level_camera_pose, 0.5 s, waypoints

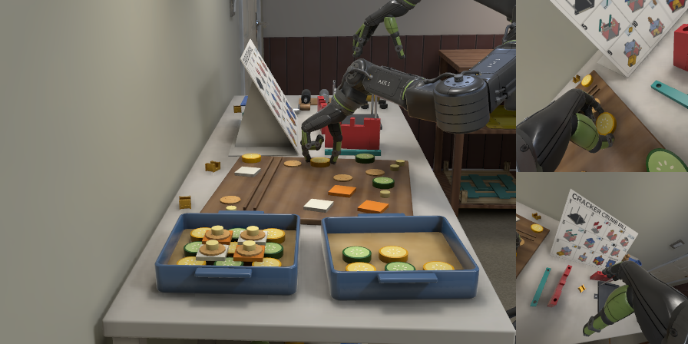R 302 250 1715, 0 100 0, -89 0 47, 96, tips 15 -12 123, 21 106 124, 4 106 125, -13 107 122, -28 104 102. L 135 456 1491, 1 100 1, 94 -1 -34, 28, tips 15 -17 124, 15 -76 125, 6 -44 74, -10 -40 66, -21 -39 59. Base. Camera 1367, -1 31 95, 100 2 0
R575563679500600500411500547096t500500500i500500500m500500500r500500500l500500500 L534614623501600501594499466028t500500500i500500500m500500500r500500500l500500500 B500500500

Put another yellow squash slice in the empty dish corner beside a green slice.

L534614623501600501594499466012t500492499i500507499m500500496r500500496l501500497
